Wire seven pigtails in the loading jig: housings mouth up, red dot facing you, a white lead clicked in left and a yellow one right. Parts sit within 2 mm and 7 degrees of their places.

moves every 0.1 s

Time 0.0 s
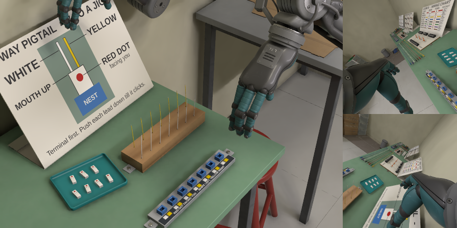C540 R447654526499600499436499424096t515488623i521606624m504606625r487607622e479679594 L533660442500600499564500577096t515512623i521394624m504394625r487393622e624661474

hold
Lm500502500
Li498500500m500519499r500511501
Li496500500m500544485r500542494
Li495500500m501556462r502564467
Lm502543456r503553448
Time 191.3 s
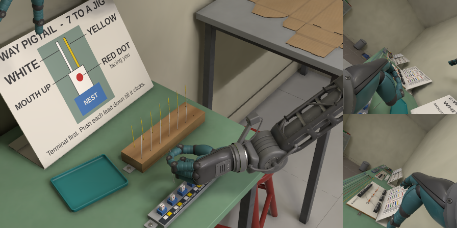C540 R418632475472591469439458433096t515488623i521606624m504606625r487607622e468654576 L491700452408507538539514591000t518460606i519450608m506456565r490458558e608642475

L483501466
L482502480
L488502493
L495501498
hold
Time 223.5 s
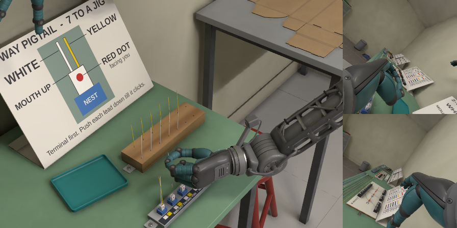C540 R418632475472591469439458433096t515488623i521606624m504606625r487607622e468654576 L491700452408508538538513591000t518460606i520449608m506456563r490458557e607642471

hold
L500500500
hold
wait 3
L501503495
L501505491
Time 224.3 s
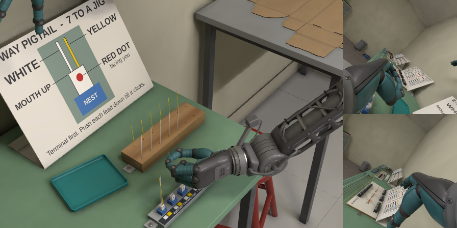C540 R418633475472591469439458433096t515488623i521606624m504606625r487607622e468654576 L491701451408508537538513591000t518460606i520449608m506456563r490458557e607642470

L501504490
L500503493
L499503497
L498503499
L497502499
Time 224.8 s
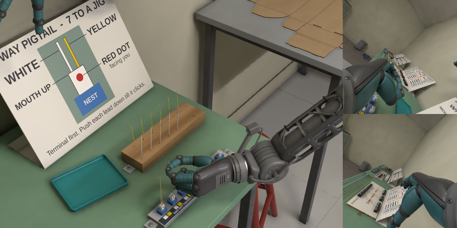C540 R418632475472591469439458433096t515488623i521606624m504606625r487607622e468654576 L491702448408508537538513591000t518460606i520449608m506456563r490458557e606643469

L497503499
L497502499
L498502500
L499502500
L500502500
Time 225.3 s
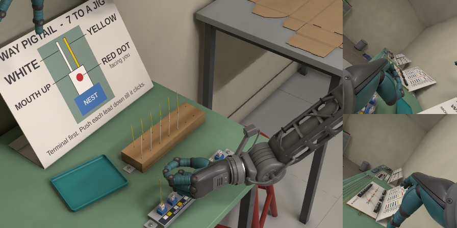C540 R418632475472591469439458433096t515488623i521606624m504606625r487607622e468654576 L490704448408508537538513591000t518460606i520449608m506456563r490458557e604644469

hold
hold
hold
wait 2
L500501500
L501502500
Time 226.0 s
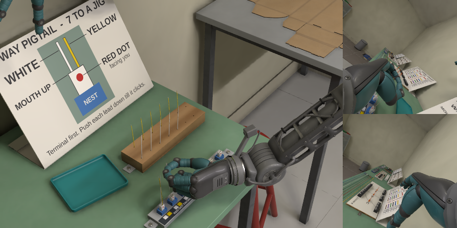C540 R418632475472591469439458433096t515488623i521606624m504606625r487607622e468654576 L490704448408508537538513591000t518460606i520449608m506456563r490458557e604644469

L502503500
L503504500
hold
L501501501
hold
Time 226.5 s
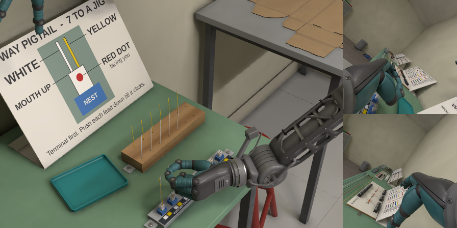C540 R418632475472591469439458433096t515488623i521606624m504606625r487607622e468654576 L491705448408508537538513591000t518460606i520449608m506456563r490458557e604644469

hold
hold
L500502500
L500504500
hold
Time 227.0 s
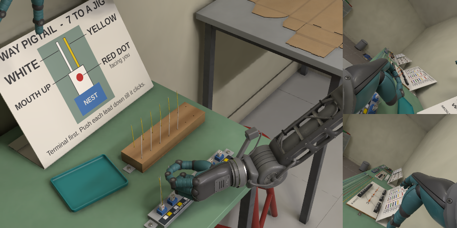C540 R418632475472591469439458433096t515488623i521606624m504606625r487607622e468654576 L491706448408508537538513591000t518460606i520449608m506456563r490458557e603644469

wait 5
L501500500
hold
hold
hold
Lt500497498i500503498
Lt500499499i500501499
Lt500501500i500499500
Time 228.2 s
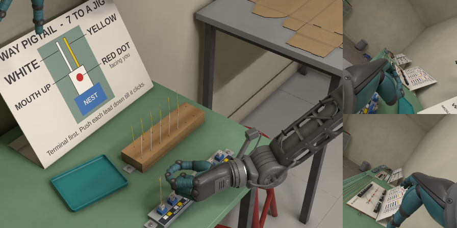C540 R418632475472591469439458433096t515488623i521606624m504606625r487607622e468654576 L491706448408508537538513591000t518460606i519449608m506456563r490458557e603644469

Lt500503500i500497500
Lt500506500i500494500
Lt500509501i499489500m500501505r500501504
Lt500506500m500501507r500501505
Lm500501507r500502506
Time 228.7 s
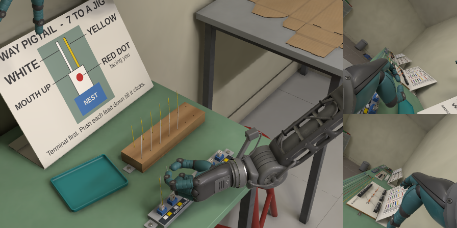C540 R418632475472591469439458433096t515488623i521606624m504606625r487607622e468654576 L491706448408508537538513591005t518468607i519439608m506457567r490459560e603644469

Lm500500506r500501505
Li499500500
L501500500r500500503
L510500499m500500501e506497502
L519500501m500500501e511494503
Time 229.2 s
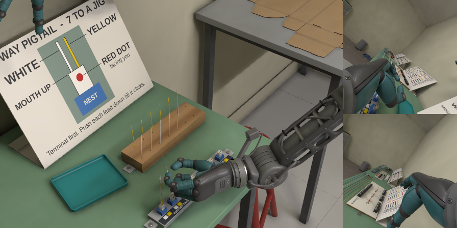C540 R418632475472591469439458433096t515488623i521606624m504606625r487607622e468654576 L492706448408508537538513591006t518468606i518438608m506457573r490460566e604644469

L521502517e512494510
L515503536501500501500e509497519
L508504552501500502500e505500527
L504504556501500502500e502502530
L503503557501501502500
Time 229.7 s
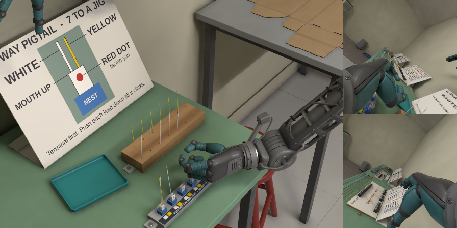C540 R418632475472591469439458433096t515488623i521606624m504606625r487607622e468654576 L499707466408506537538513592006t518468606i518438608m507457574r490460566e608642479

L503503557501501502500
L503504557501500502500
L502504557500500502500
L502504558500501502500
L503504557501501502500
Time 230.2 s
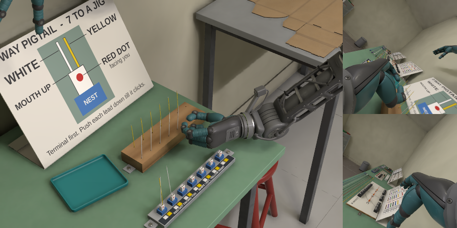C540 R418632475472591469439458433096t515488623i521606624m504606625r487607622e468654576 L501709495408503538538513591006t518468606i518438608m507457574r490460566e607643493

L503504556
L501503553501500501500
L496502542
L491502529500501501500
L486501516
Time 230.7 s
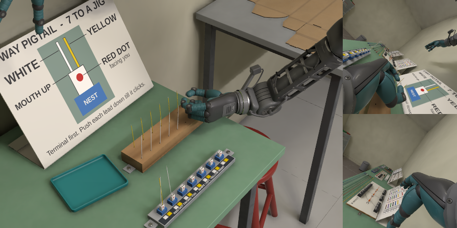C540 R418633475472591469439458433096t515488623i521606624m504606625r487607622e468654576 L501710518408500538538513592006t518468606i518438608m507457574r490460566e601644505

L483501509
L488500505
hold
hold
hold
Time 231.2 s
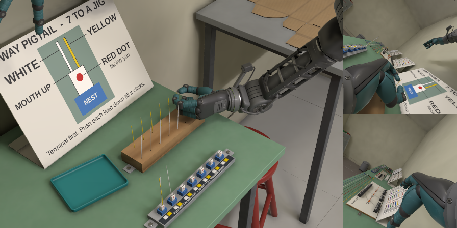C540 R418633475472591469439458433096t515488623i521606624m504606625r487607622e468654576 L496710521408500539539513591006t518468606i518438608m507457574r490460566e597645506

hold
Lt500495500i501505500
L500501499
Li501505500
Li500505500
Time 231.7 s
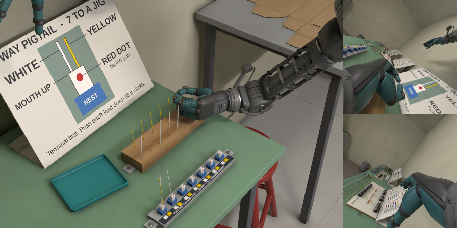C540 R418632475472591469439458433096t515488623i521606624m504606625r487607622e468654576 L496711521408500539539513591000t518464606i519443608m507457574r490460566e597645506

Li500505500
Lt499499500i500505500
Lt499502499i500501499
Lt500498499i501503498m500500498r500500498
Lt500496500i500502500m500499500r500499500
